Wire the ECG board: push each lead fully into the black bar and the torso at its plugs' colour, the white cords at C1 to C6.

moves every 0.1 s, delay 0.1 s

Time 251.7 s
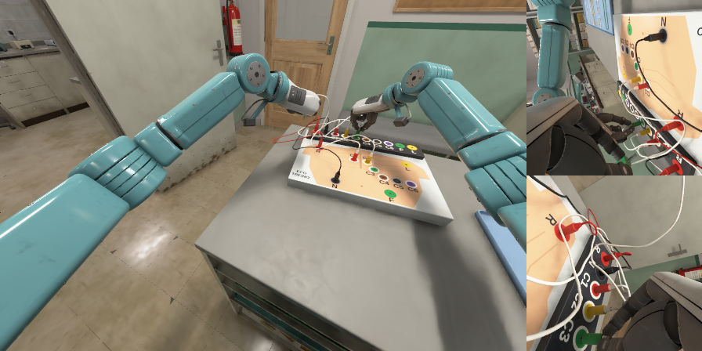C543 R588570390529590532427499568000t514538624i517555625m507544568e595543292 L533549374531556577407500537000t515463624i516442626m507455563e447543304 E500543

R502514499
R502514499t502508498i501492498m500500497
R502514500t503506498i501494498
R502511501m499500500
Lt502490497
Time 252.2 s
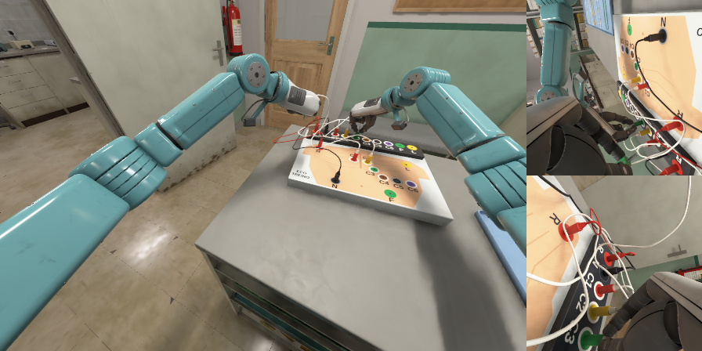C543 R588572390529590532427499568000t513538624i516555625m507544564e596545292 L533549374531556577407500537000t515463624i516442626m507455563e447543304 E500543

Rm500500502
hold
hold
hold
R502508500
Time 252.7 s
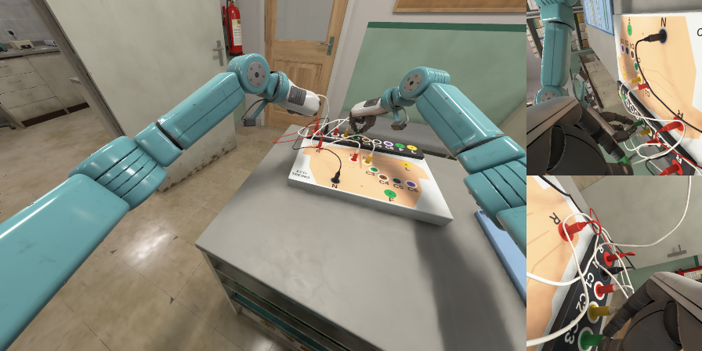C543 R588572390529590532427499568000t513538624i516555625m506544566e596545292 L533549374531556577407500537000t516464625i516442626m507455563e447543304 E500543

R501505500t502505499i501496499
R500501500t500502500i500498500
R500498500t500499500i500501500
R499496500t500499500
R499492499t500498499i500502499
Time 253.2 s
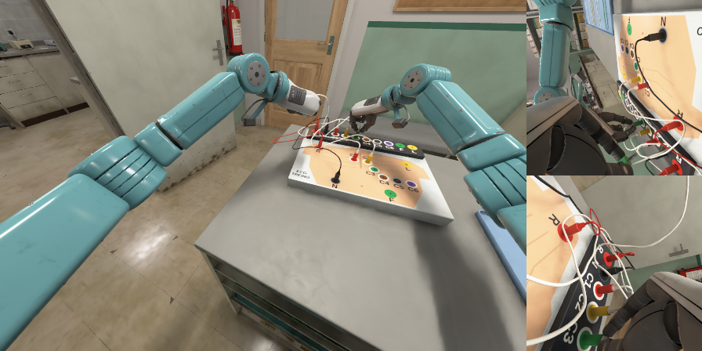C543 R588571390529591531427500568000t513537624i516556625m506544566e595544292 L533549374531556577407500537000t516464625i516442626m507455563e447543304 E500543

R498489498t500497500i500502500
R498486497t500494500i499507500m500500502
R497478496t501494501
R498468493i499505500m500501504
R503457489t501498500i499503501e507477497
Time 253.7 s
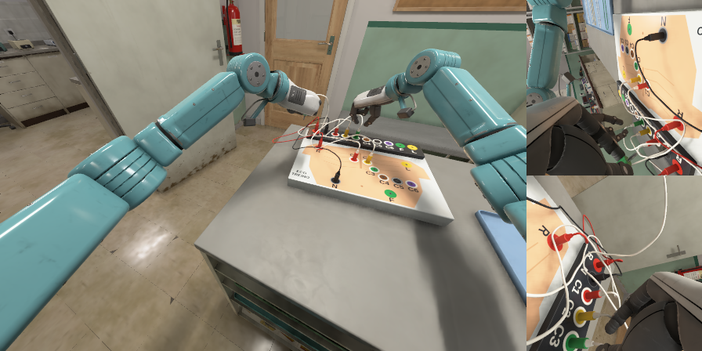C543 R587564388529591531427500568006t513531624i516561625m506544568e595541292 L533549374531556577407500537000t516464625i516442626m507455563e447543303 E500543

R506450486t501499500m500500502
R499448481498498501500m500500502
R486453477496494501500
R468467474495490502500m500500502
R453482472493488503500 L499500499
